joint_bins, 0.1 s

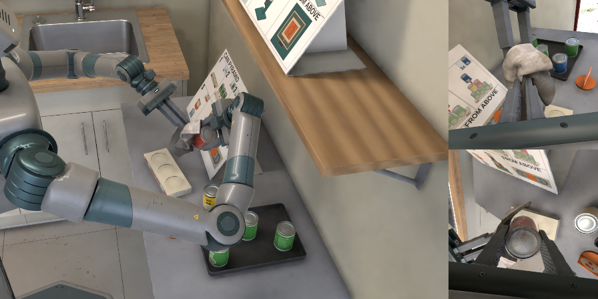R joints 63 28 -51 96 -85 90 66, 597 -30 227, -16 60 -79, -14 -80 -58, 57. L joints 50 43 -54 129 -123 56 6, 569 31 227, 42 -73 -54, -90 -42 -14, 9. Torso joints 776. Base. Camera 6 -1086 1225, 40 64 -65, 87 -49 6

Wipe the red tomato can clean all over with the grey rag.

127 127 130 127 128 128 87 95 128 128 128 128 128 128 128 12 128 128 128 128
